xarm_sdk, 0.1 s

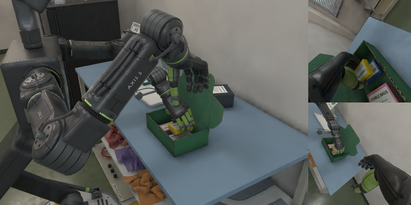R 399 -423 1122, 7 0 -100, 78 63 5, 67, tips 15 5 125, 21 88 125, 4 88 125, -12 88 122, -28 90 109. L 504 -148 828, 30 4 -95, -16 99 0, 51, tips 16 -12 124, 21 -78 125, 4 -78 125, -12 -73 121, -27 -88 110. Base. Camera 147 -986 1437, 25 84 -48, 95 -31 -3
right.set_servo_cartesian([398.9, -422.6, 1122.3, 177.1, 2.5, 129.0])
right.set_gripper_position(596)
right.move_thumb(15.1, 5.4, 124.6)
right.move_index(21.4, 87.5, 125.4)
right.move_middle(3.8, 87.9, 125.3)
right.move_ring(-12.3, 88.1, 122.0)
right.move_little(-27.6, 90.5, 108.7)
left.set_servo_cartesian([504.5, -148.5, 827.7, -179.7, 17.6, -170.6])
left.set_gripper_position(449)
left.move_thumb(15.6, -12.0, 124.3)
left.move_index(21.1, -77.6, 125.2)
left.move_middle(4.0, -77.8, 125.5)
left.move_ring(-12.3, -73.1, 121.2)
left.move_little(-27.3, -88.2, 109.5)
base.move(0.0, 0.0, 0.0)

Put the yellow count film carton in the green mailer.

right.set_servo_cartesian([398.7, -422.6, 1122.4, 177.1, 2.5, 129.0])
right.set_gripper_position(595)
right.move_thumb(14.9, 5.7, 124.5)
right.move_ring(-12.5, 87.8, 122.0)
right.move_little(-27.8, 90.3, 108.7)
left.set_servo_cartesian([504.2, -148.5, 812.2, -179.8, 17.5, -170.6])
left.set_gripper_position(318)
left.move_thumb(16.3, -31.8, 121.5)
left.move_index(20.9, -65.2, 123.3)
left.move_middle(4.1, -70.6, 124.1)
left.move_ring(-12.3, -72.0, 121.0)
left.move_little(-27.5, -89.4, 109.5)
